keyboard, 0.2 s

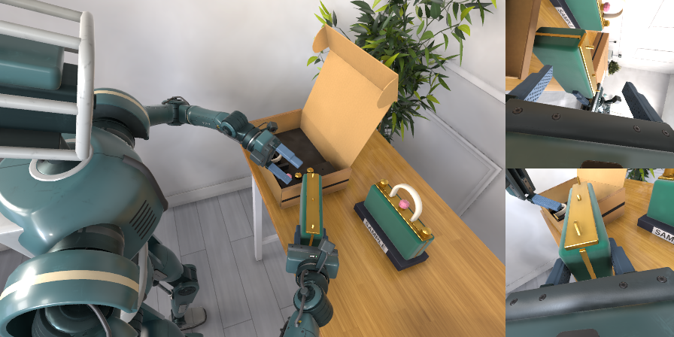R 131 655 384, 14 31 94, 99 0 -15, 52. L 91 588 532, 74 32 -59, 13 -93 -34, 110. Base. Camera 777, -2 73 68, 100 2 0

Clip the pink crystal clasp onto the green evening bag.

R> d1 f30 q1 x10 L> a1 f1 w6 i6 e4 j3
